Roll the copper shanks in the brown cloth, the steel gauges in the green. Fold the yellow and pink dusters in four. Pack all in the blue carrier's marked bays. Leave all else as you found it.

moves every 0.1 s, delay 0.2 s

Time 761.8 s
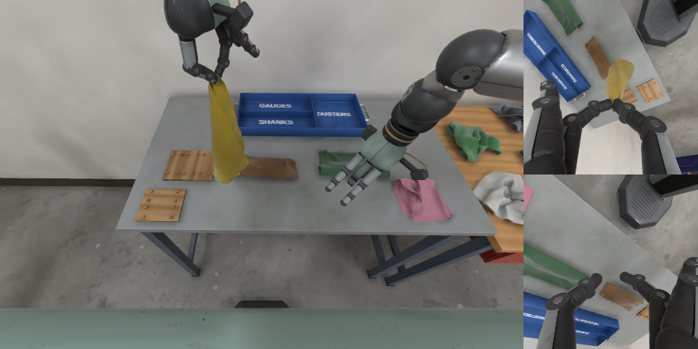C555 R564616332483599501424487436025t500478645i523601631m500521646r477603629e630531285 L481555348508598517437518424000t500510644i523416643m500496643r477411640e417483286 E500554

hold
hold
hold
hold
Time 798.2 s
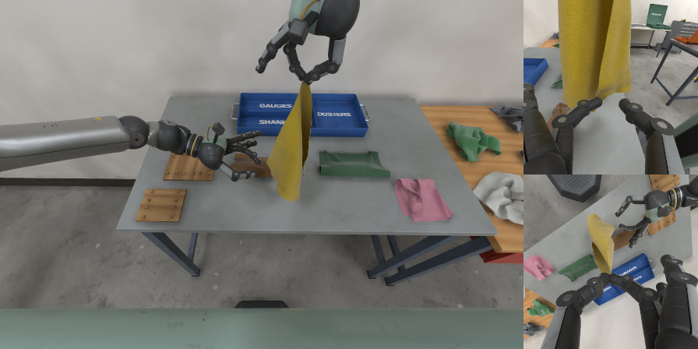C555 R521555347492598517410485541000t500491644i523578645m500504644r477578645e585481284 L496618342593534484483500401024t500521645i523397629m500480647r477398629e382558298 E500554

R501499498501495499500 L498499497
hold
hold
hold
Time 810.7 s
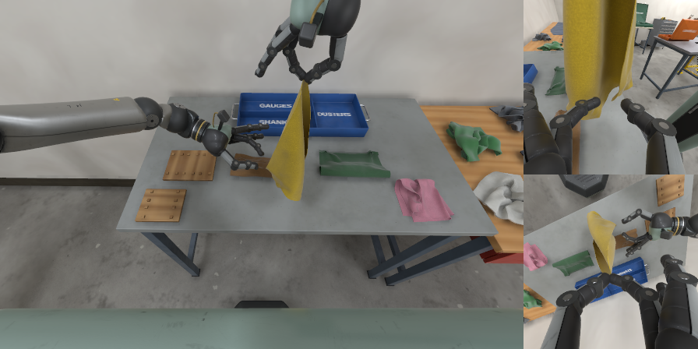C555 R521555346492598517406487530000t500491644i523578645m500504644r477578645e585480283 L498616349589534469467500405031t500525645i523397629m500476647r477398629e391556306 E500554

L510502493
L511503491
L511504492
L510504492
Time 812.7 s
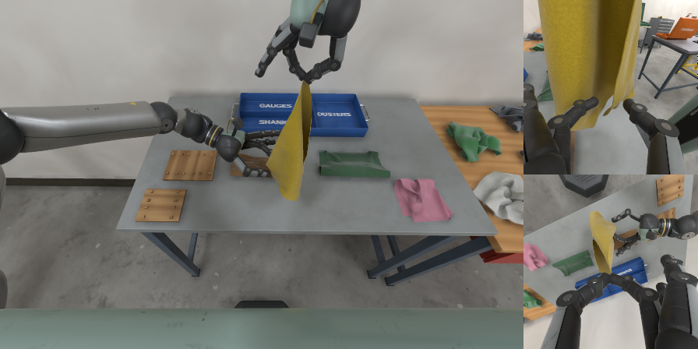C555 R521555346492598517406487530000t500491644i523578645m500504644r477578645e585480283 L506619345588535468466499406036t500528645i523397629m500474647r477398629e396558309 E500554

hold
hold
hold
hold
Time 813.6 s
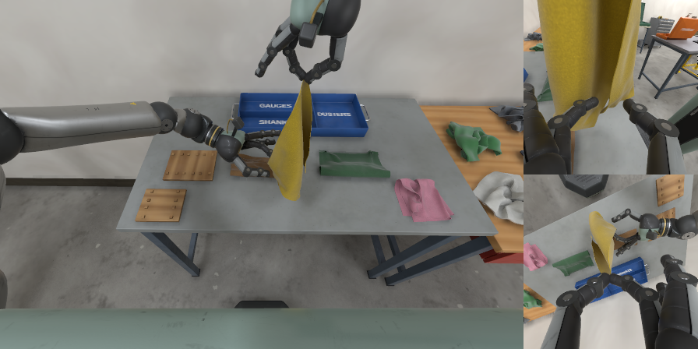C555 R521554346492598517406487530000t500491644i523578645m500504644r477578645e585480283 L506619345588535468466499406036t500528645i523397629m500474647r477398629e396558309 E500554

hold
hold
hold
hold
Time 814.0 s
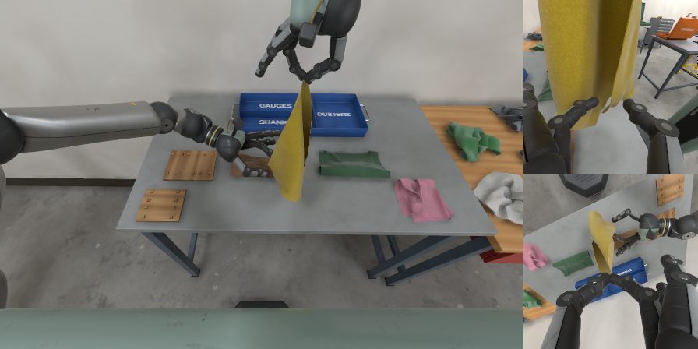C555 R521554346492598517406487530000t500491644i523578645m500504644r477578645e585480283 L506619345588535468466499406036t500528645i523397629m500474647r477398629e396558309 E500554

hold
hold
hold
hold
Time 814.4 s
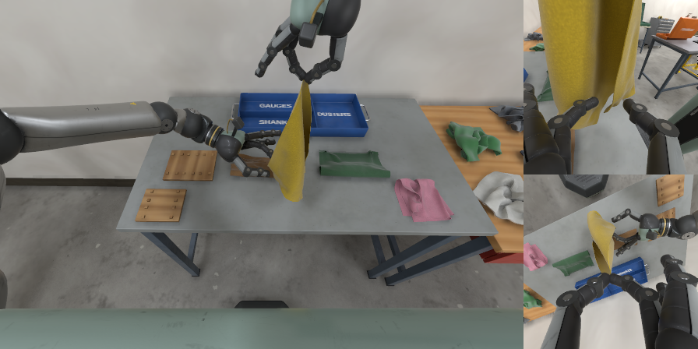C555 R521555346492598517406487530000t500491644i523578645m500504644r477578645e585480283 L506619345588535468466499406036t500528645i523397629m500474647r477398629e396558309 E500554

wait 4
L501499498t500498500m500501500
L502499498t500497499m500504499
L502500498t500492498i500503503m500511497r500503503
L502500497501500499500t500497500i500500501m500503500r500499500
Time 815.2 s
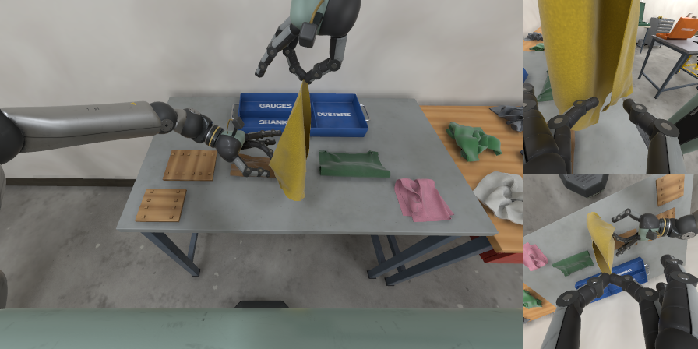C555 R521555346492598517406487530000t500491644i523578645m500504644r477578645e585480283 L506619345588535468466500406035t500527645i523397629m500474647r477398629e396558309 E500554

L502500497t500496500m500503501
Lt500496500i500499499m500502501
L501499497t500496500m500504500
Lt500496500m500505500
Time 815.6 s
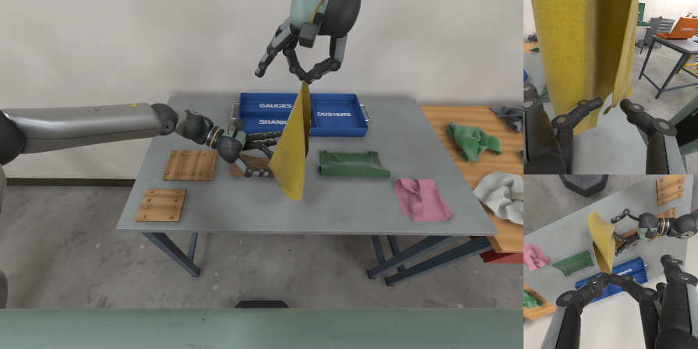C555 R521555346492598517406487530000t500491644i523578645m500504644r477578645e585480283 L507619344588534468466501406025t500523645i523398630m500480646r477398629e396558309 E500554

L500499497t500496500m500505500
Lt500496500m500505500
L500499497t500496500m500505500
Lt500496500m500505500
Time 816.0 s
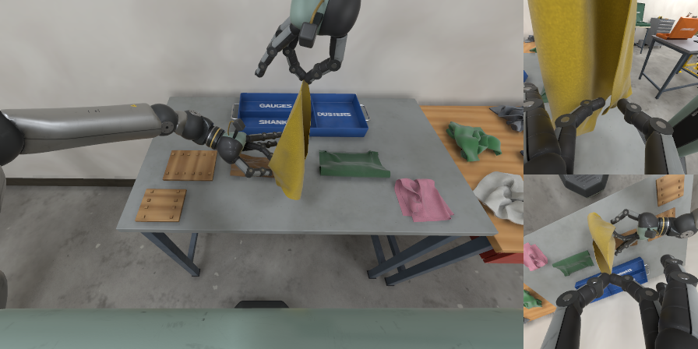C555 R521555346492598517406487530000t500491644i523578645m500504644r477578645e585480283 L507619344588534468466501406016t500518645i523399630m500485647r477399630e396558309 E500554

L500500498t500496500m500505500
Lt500496500m500505500
Lt500496500m500505500
Lt500496500m500505500
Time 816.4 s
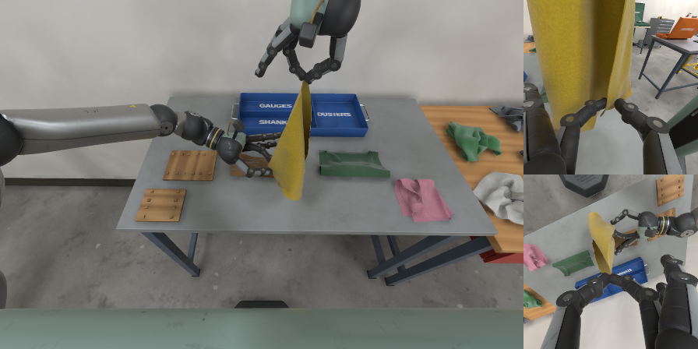C555 R521554346492598517406487530000t500491644i523578645m500504644r477578645e585480283 L507619343588534468466501406006t500514645i523399630m500491647r477399630e395558309 E500554

Lt500496500m500505500
Lt500495500m500506499
Lt500494500
Lt500496498m500507497
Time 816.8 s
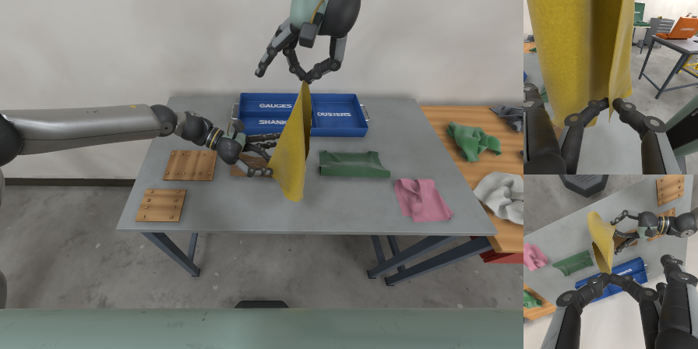C555 R521555346492598517406487530000t500491644i523578645m500504644r477578645e585480283 L507619343588534468466501406000t500512645i523399630m500494648r477399630e395559309 E500554

Lt500490495i500501501m500517492r500501501
Lt500485492i500504503m500525486r500504503
Lt500482491i500507506m500528484r500507506
Li500507505m500527485r500507505
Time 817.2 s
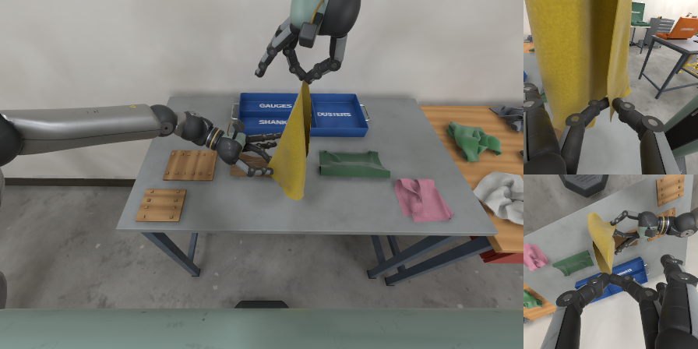C555 R521555346492598517406487530000t500491644i523578645m500504644r477578645e585480283 L507619343588534468466501406000t500511646i523399631m500494648r477399631e395559309 E500554

Li500506505r500506505
Li500507505r500507505
Li500507504r500507504
Li500504503r500504503
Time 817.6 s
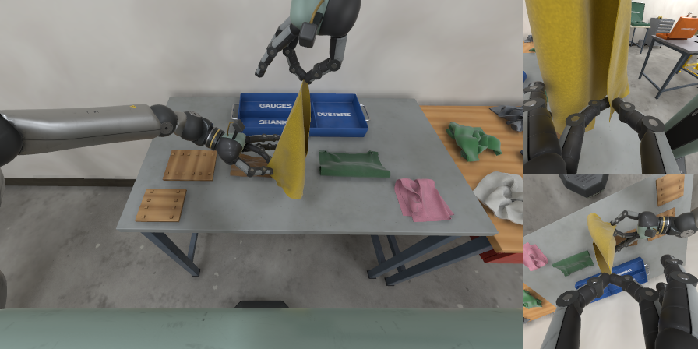C555 R521554346492598517406487530000t500491644i523578645m500504644r477578645e585480283 L507619343588534468466501406000t500511646i523407637m500494648r477407637e395559309 E500554

Li500504502r500504502
Li500504502r500504502
Li500502501r500502501
Li500503501r500503501
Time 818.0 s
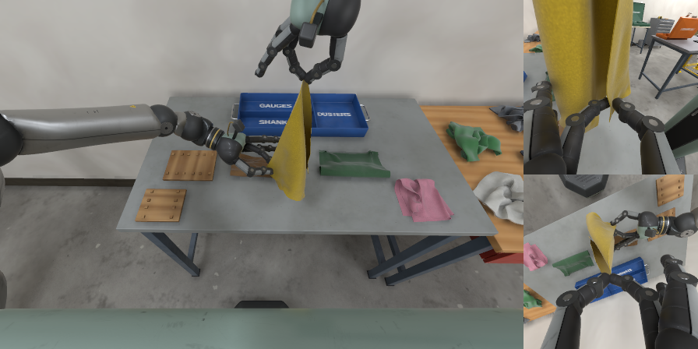C555 R521555346492598517406487530000t500491644i523578645m500504644r477578645e585480283 L507619343588534468466501406000t500511646i523412641m500494648r477412641e395559309 E500554

Li500503502r500503502
hold
Li500503501r500503501
Li500501500r500501500
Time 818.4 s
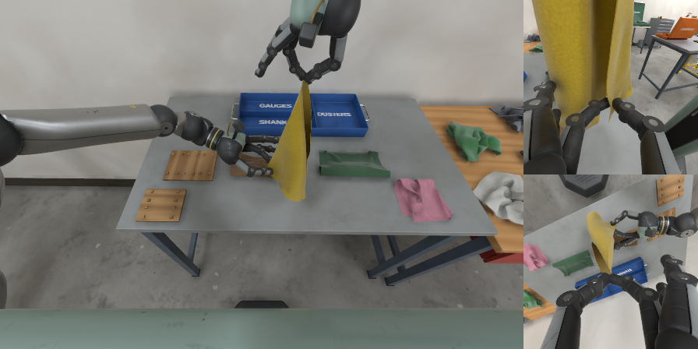C555 R521555346492598517406487530000t500491644i523578645m500504644r477578645e585480283 L507619343588534468466501406000t500511646i523417643m500494648r477417643e395559309 E500554

hold
Li500502501r500502501
hold
hold
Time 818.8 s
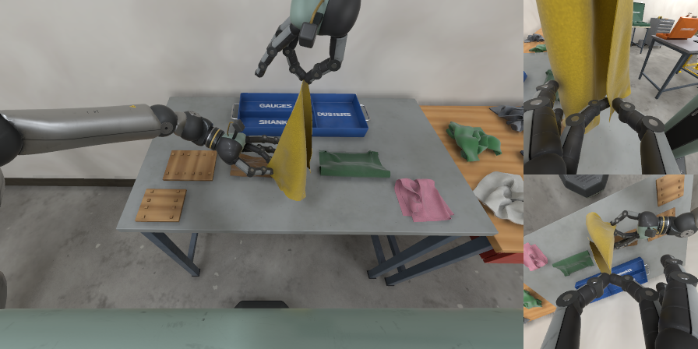C555 R521555346492598517406487530000t500491644i523578645m500504644r477578645e585480283 L507619343588534468466501406000t500511646i523419644m500494648r477419644e395559309 E500554

hold
Li500501500r500501500
hold
Li500501500
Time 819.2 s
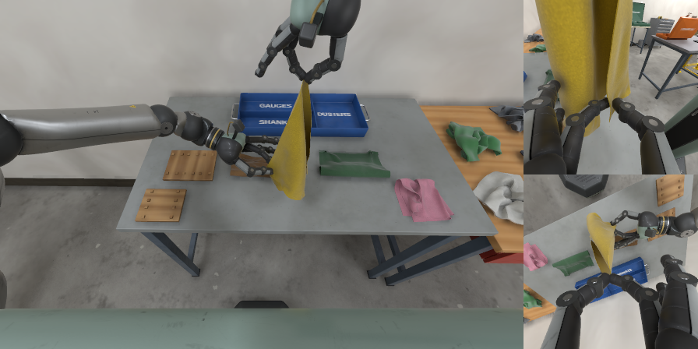C555 R521555346492598517406487530000t500491644i523578645m500504644r477578645e585480283 L507619343588534468466501406000t500511646i523421645m500494648r477421645e395559309 E500554

hold
hold
hold
hold
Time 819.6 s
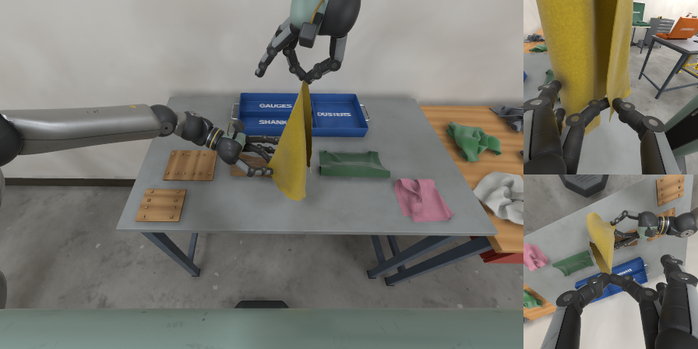C555 R521555346492598517406487530000t500491644i523578645m500504644r477578645e585480283 L507619343588534468466501406000t500511646i523423645m500494648r477422645e395559309 E500554

hold
R501500499499502501500 L498498499501499501500
R501501498499504502500 L494496498502498502500
R502502498499507502500 L489495498503496504500
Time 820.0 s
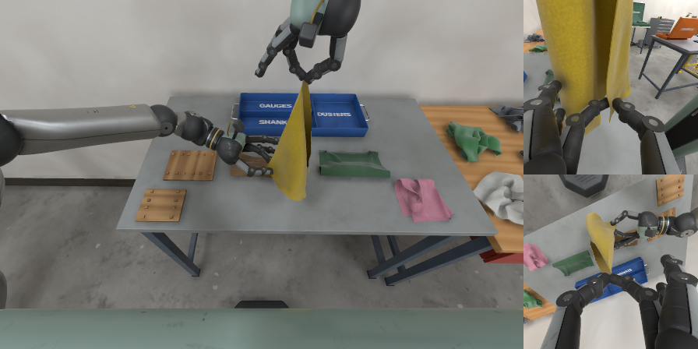C555 R521555346492598517406487530000t500491644i523578645m500504644r477578645e585480283 L507619343588534468466501406000t500511646i523423645m500494648r477422645e395559309 E500554

R503503497498510503500 L486494498505494505500e485484490
R503505497498512504500 L482492498506493506500
R503506497498513504500 L480491498507493507500
R504505498498514504500e505505504 L480492497507492508500
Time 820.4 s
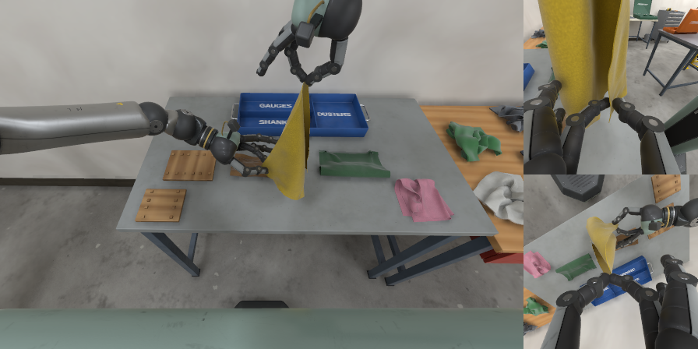C555 R522556346490598516410485540000t500491644i523578645m500504644r477578645e587482284 L502618343588540475471503404000t500511646i523423645m500494648r477422645e390554305 E500554

R504505498497514504500 L481492497507492508500
R504505497497513504500 L482492498507493507500
R504504497498512503500 L485493498506494506500
R503503498499508502500t500499501i500524484m500505503r500525484 L489495498504496504500
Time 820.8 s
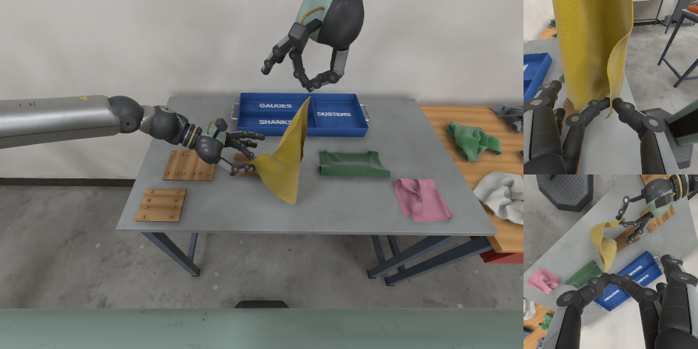C555 R523558346487598514421481559000t500492644i523578645m500503643r477578645e591484285 L493615343585551490482511402000t500511646i523423645m500494648r477422645e381547297 E500554

Rt500502501m500501503 L495497499t500483492
R501500499500501500500
Rt500502499m500499499
Rt500507497i500498502m500490496r500498501
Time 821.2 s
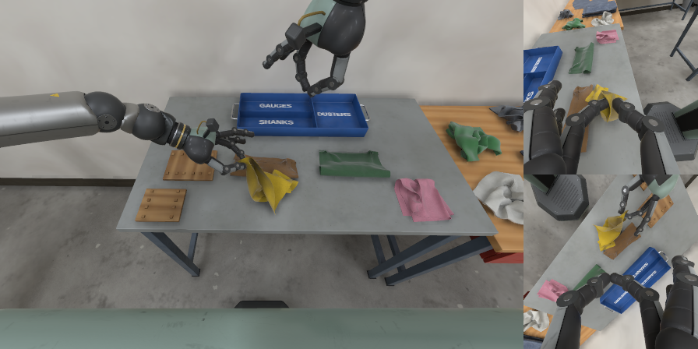C555 R524560345486598514430480568000t500491645i523595635m500506646r477596635e593486287 L488613343582557499488516402000t500511646i523423645m500494648r477422645e376544292 E500554

Rt500504498i500494505m500495498r500495504
Rr500494505
Rr500494505
Ri500496503r500494504
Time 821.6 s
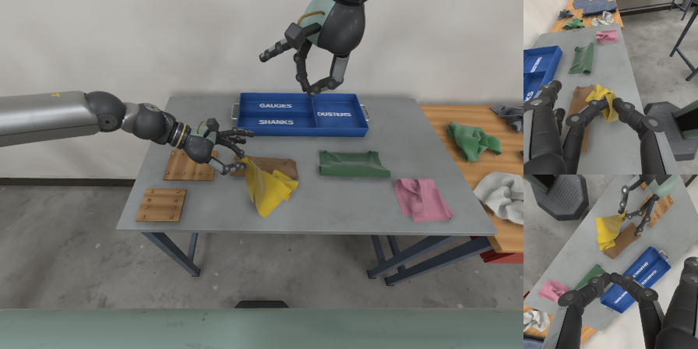C555 R524560345486598514430480569000t500492645i523599632m500506646r477599632e593486286 L488613343582557499488516402000t500511646i523423645m500494648r477422645e376544292 E500554

Ri500496503r500497502
Rr500498501
Rt500503499r500499501
hold
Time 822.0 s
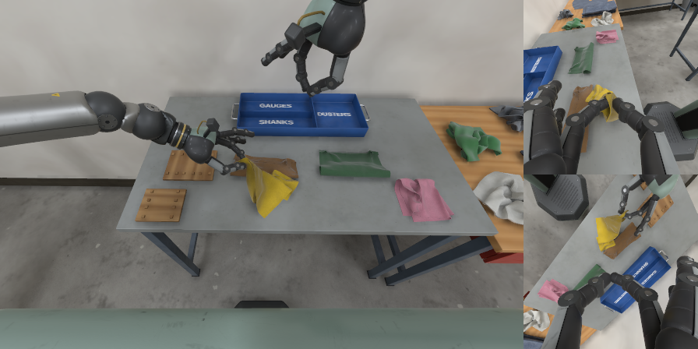C555 R524560345486598514430480569000t500492645i523594636m500506646r477592637e593486286 L488613343582557499488516402000t500511646i523423645m500494648r477422645e376544292 E500554

Rm500496499r500499501
hold
hold
Rm500497498
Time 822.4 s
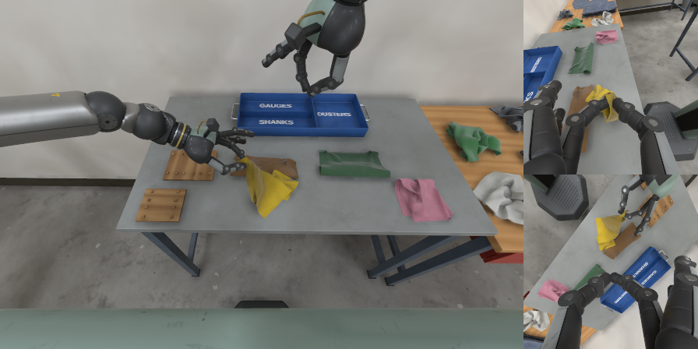C555 R524560345486598514430480569000t500491645i523592637m500506646r477591638e593486286 L488613343582557499488516402000t500511646i523423645m500494648r477422645e376544292 E500554

hold
hold
Rt500503498
hold
hold
Rt500502499
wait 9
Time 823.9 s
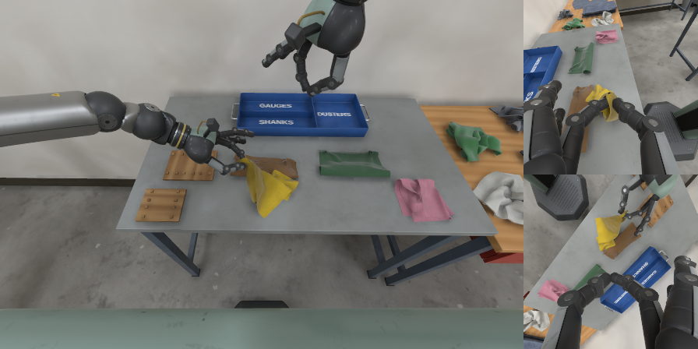C555 R524560345486598514430480569000t500492644i523592637m500506646r477591638e593486286 L488613343582557499488516402000t500511646i523423645m500494648r477422645e376544292 E500554

hold
hold
hold
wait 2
Rm500497499
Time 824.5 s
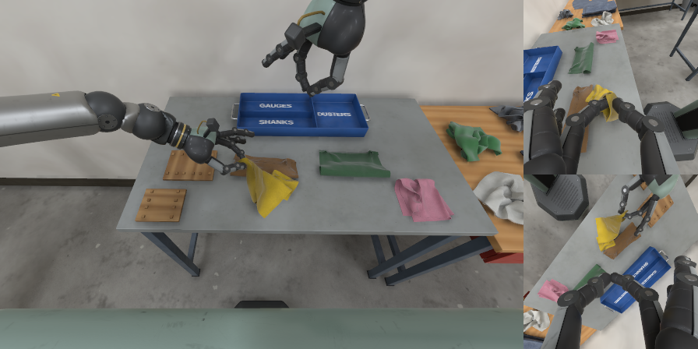C555 R524560345486598514430480569000t500492644i523592637m500506646r477591638e593486286 L488613343582557499488516402000t500511646i523423645m500494648r477422645e376544292 E500554

hold
hold
hold
hold
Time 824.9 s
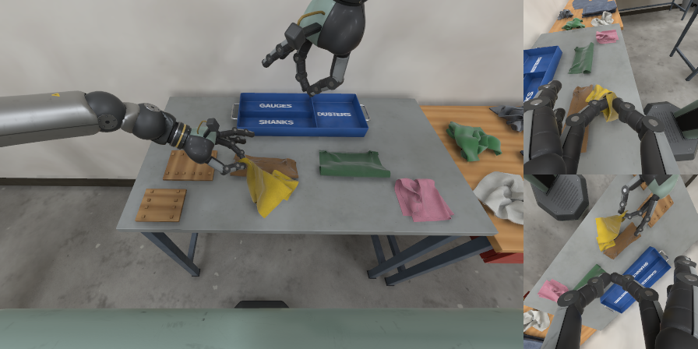C555 R524560345486598514430480569000t500492644i523592637m500506646r477591638e593486286 L488613343582557499488516402000t500511646i523423645m500494648r477422645e376544292 E500554

Rt500502499
hold
R502501499500500501500r500501499 L501497499500500501500
R505503499499501503500t500499500i500504497m500500499r500504497 L501494499501500503500
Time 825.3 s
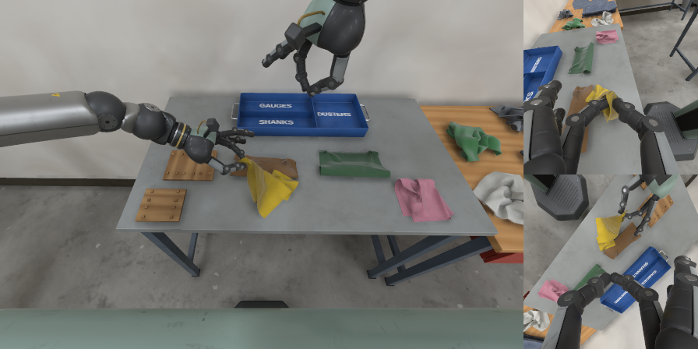C555 R524560345486598514430480569000t500492644i523592637m500506646r477591638e593486286 L488613343582557499488516402000t500511646i523423645m500494648r477422645e376544292 E500554

R509507499498503506500t500496500i500508494m500504501r500509493 L502488500502500505500
R514513499497505510500t500493500i500510492m500508501r500510492 L503481500502500508500
R517517500497506513500t500496500m500505501 L505476500502500510500
R518520500496506515500t500495500m500506500r500504496 L505472501503501512500
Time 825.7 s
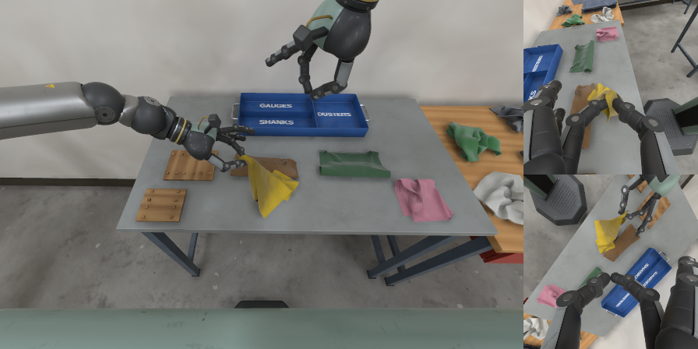C555 R527562346480597512433477571001t500489645i523598634m500508646r477597634e598489287 L488610343579561500487517402000t500511646i523423645m500494648r477422645e377542293 E500554

R517522500495507515500m500503500 L504471501503501513500e516468508
R513521500496507515500t500496500m500504500 L503472500502500513500e517467507
R507521500495506514500 L502473500503500512500e518469506
R503521500493504512500t500497500m500503500 L500475500503501511500
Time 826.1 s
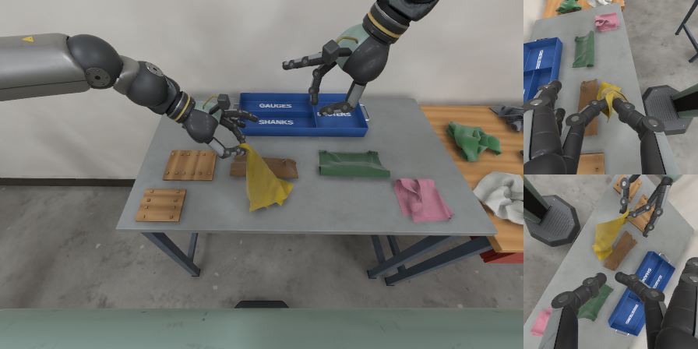C555 R533572346461592509447469579012t500484645i523602629m500514647r477602629e614502286 L489598344567574502483519403000t500511646i523423645m500494648r477422645e381531294 E500554

R500520501492502511500 L499478500503502510500
R499521501492502511500t500497500m500502500 L498478501503502509500
R499522501492502511500m500502500 L498478501503502509500
R499522501492502511500t500497500m500503500e506521504 L497478500503502510500
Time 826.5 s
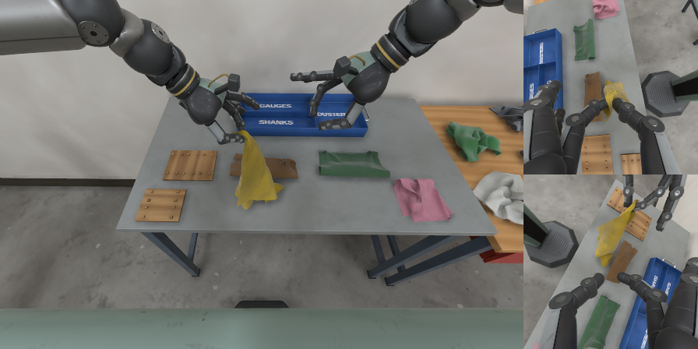C555 R534581347445583502457469585018t500481645i523602629m500517647r477602629e623515286 L489588344554584505479520404000t500511646i523423645m500494648r477422645e387518296 E500554

R498522500492502511500 L497478500503503510500
R498521500492502510500t500497500m500503500 L497479500503503509500e519475498
R497522500492502510500 L496479500503502509500
R496521501492503510500t500497500m500502500 L495480500503502510500
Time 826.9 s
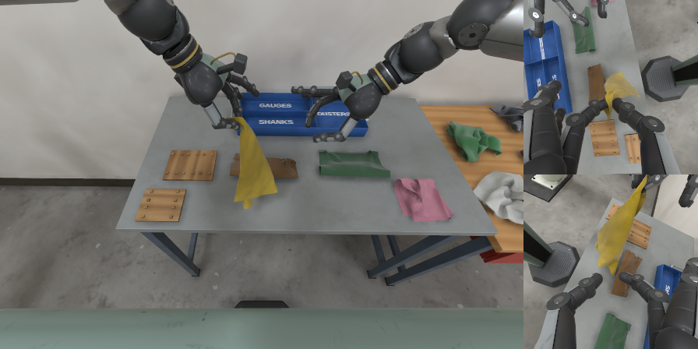C555 R533590348432573494464474590024t500479645i523602629m500520647r477602629e626525287 L488579345542590507472521406000t500511646i523423645m500494648r477422645e394508295 E500554

R495520501491502510500m500502500 L496480500503502509500
R493519502490501511500t500498500 L496479500503503509500
R489520502489501511500t500498500m500502500 L496478501504503510500
R484521502488501511500 L496477501504503510500
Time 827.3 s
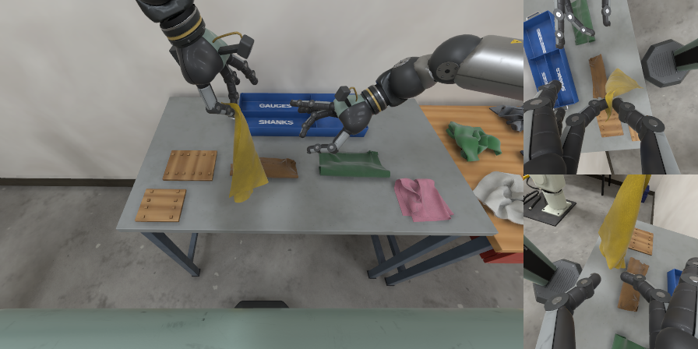C555 R531600349421560487470481594029t500476645i523602629m500523647r477602629e627535290 L486571346530595511467521408000t500511646i523423645m500494648r477422645e401498293 E500554

R480520501488501511500 L495477501504504510500
R480518501489501510500t500499500 L494479500503504510500e525479491
R482515501491500509500t500499500m500501500 L495482500503503508500e522482491
R487511501494500507500 L497487499502502506500
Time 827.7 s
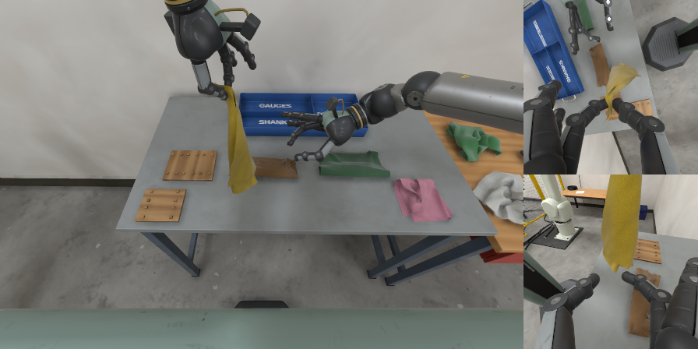C555 R524609350413544479473494596032t500474645i523602629m500524647r477602629e624546295 L483561347516598515459521411000t500511646i523423645m500494648r477422645e410489290 E500554

R491507500496501504500 L497492499501501504500
hold
hold
hold
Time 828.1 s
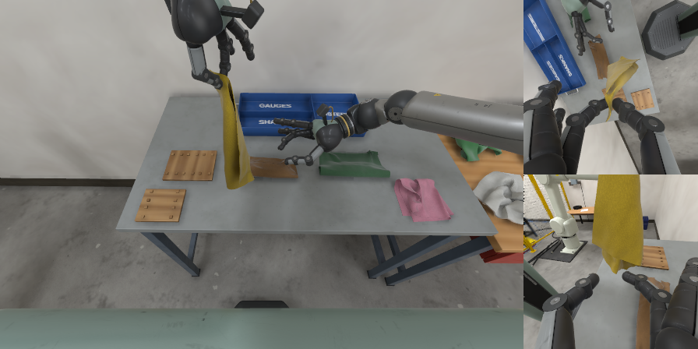C555 R519613350409534475474500596033t500474645i523602629m500525647r477602629e620555299 L482556347509598517455519413000t500511646i523423645m500494648r477422645e417484287 E500554

hold
hold
hold
R498499499
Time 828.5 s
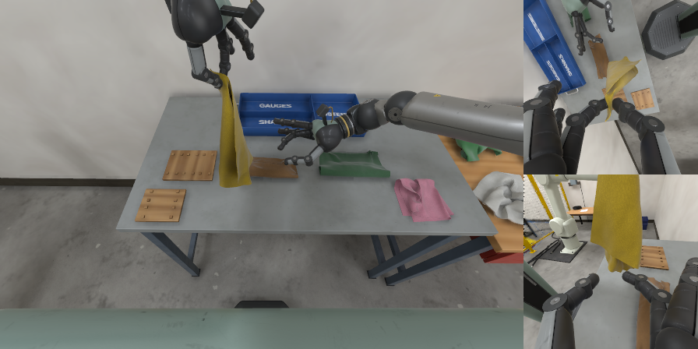C555 R519613351409534476474500597033t500474645i523602629m500525647r477602629e620555299 L482556347509598517455519413000t500511646i523423645m500494648r477422645e417483287 E500554

L498500498
hold
hold
hold
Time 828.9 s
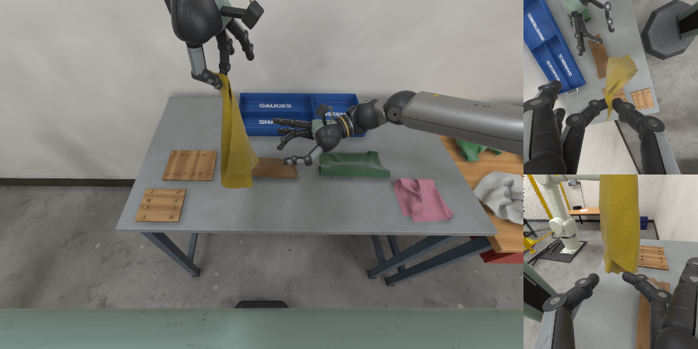C555 R519613351409534476474500597033t500474645i523602629m500525647r477602629e620555299 L482557347509598517455519413000t500511646i523423645m500494648r477422645e417483287 E500554

hold
hold
R499499499
hold
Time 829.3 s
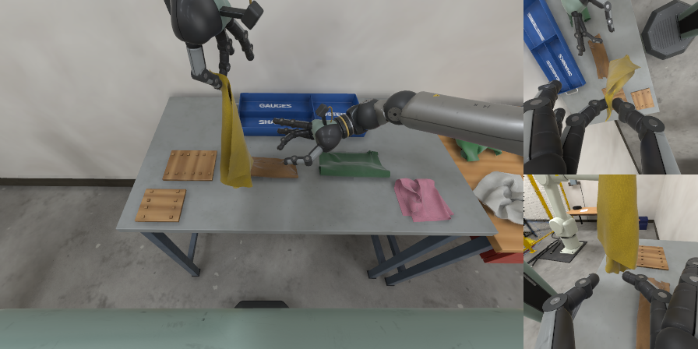C555 R519613351409534476474500597033t500474645i523602629m500525647r477602629e620555299 L482557347509598517455519413000t500511646i523423645m500494648r477422645e417484287 E500554

hold
hold
hold
hold
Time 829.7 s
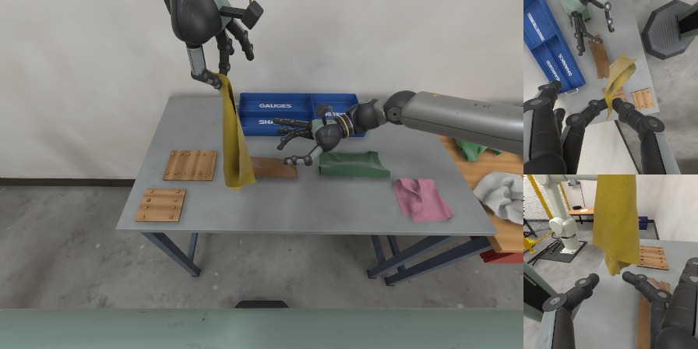C555 R519613351409534476474500597033t500474645i523602629m500525647r477602629e620555299 L482557347509598517455519413000t500511646i523423645m500494648r477422645e417484287 E500554

hold
hold
hold
hold
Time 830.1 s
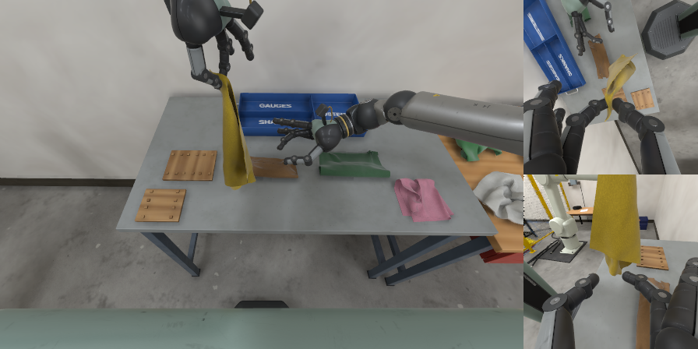C555 R519613351409534476474500597033t500474645i523602629m500525647r477602629e620555299 L482557347509598517455519413000t500511646i523423645m500494648r477422645e417484287 E500554

hold
hold
hold
hold
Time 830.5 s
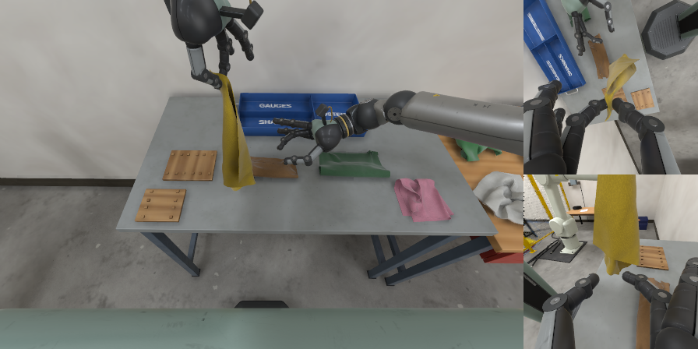C555 R519613351409534476474500597033t500474645i523602629m500525647r477602629e620555299 L482557347509598517455519413000t500511646i523423645m500494648r477422645e417484287 E500554

hold
hold
hold
hold
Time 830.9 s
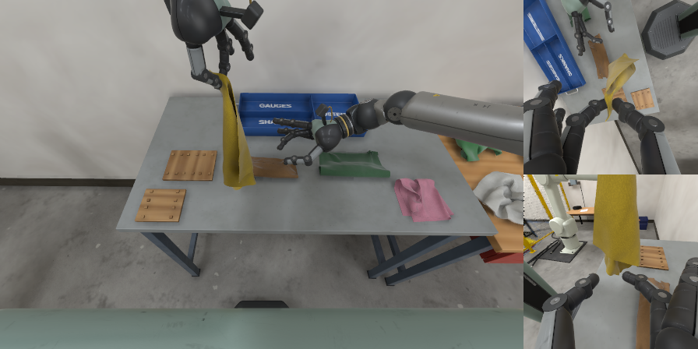C555 R519613351409534476474500597033t500474645i523602629m500525647r477602629e620555299 L482557347509598517455519413000t500510645i523423645m500494648r477422645e417484287 E500554

hold
hold
hold
hold
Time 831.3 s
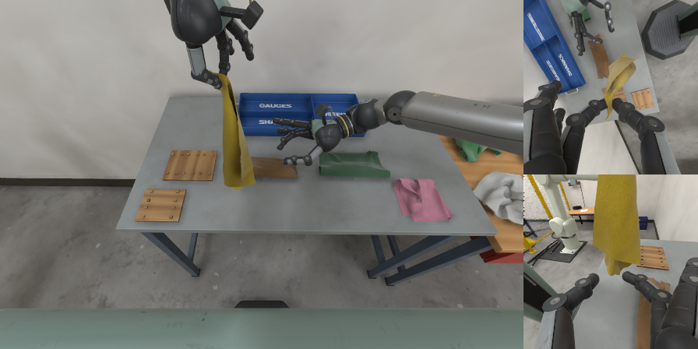C555 R519613351409534476474500597033t500474645i523602629m500525647r477602629e620555299 L482557347509598517455519413000t500510645i523423645m500494648r477422645e417484287 E500554

hold
hold
hold
hold
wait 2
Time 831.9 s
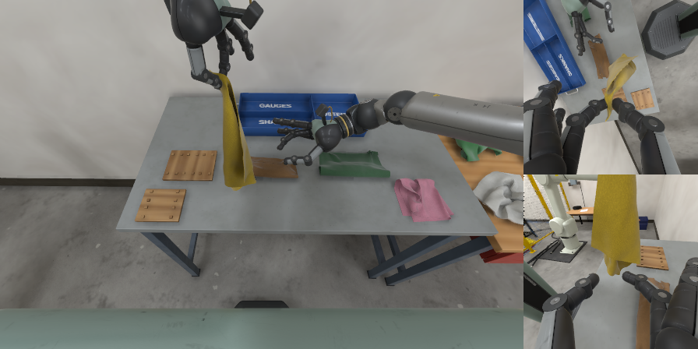C555 R519613351409534476474500597033t500474645i523602629m500525647r477602629e620555299 L482557347509598517455519413000t500510645i523423645m500494648r477422645e417484287 E500554

hold
hold
hold
hold
hold
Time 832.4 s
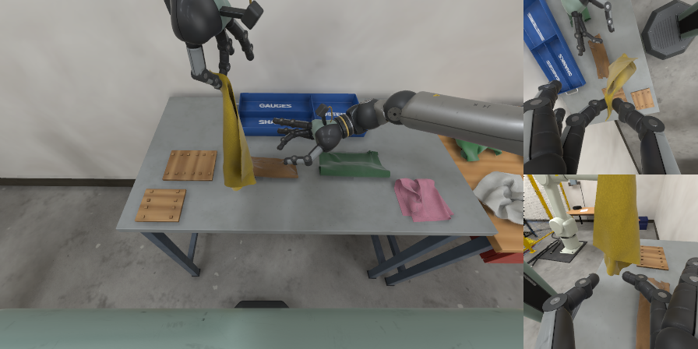C555 R519613351409534476474500597033t500474645i523602629m500525647r477602629e620555299 L482557347509598517455519413000t500510645i523423645m500494648r477422645e417484287 E500554

hold
hold
hold
hold
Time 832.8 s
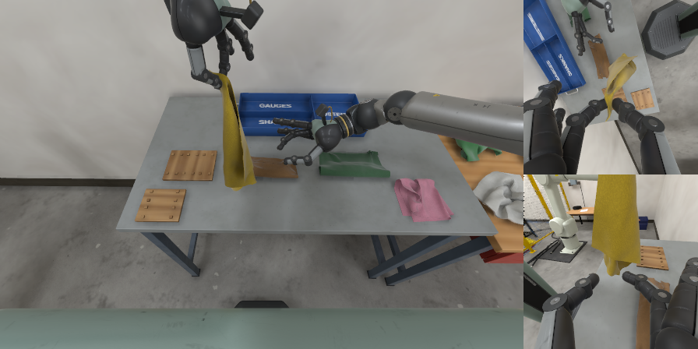C555 R519613351409534476474500597033t500474645i523602629m500525647r477602629e620555299 L482557347509598517455519413000t500510645i523423645m500494648r477422645e417484287 E500554

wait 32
R499499498
R499499497500501500500 L499499499500499500500
R499498496500503500500 L499499499500497500500
R499498495500504500500 L500499499500495499500
R498498494500505499500 L500499498500494499500
R498499493500507499500 L499499498499493499500
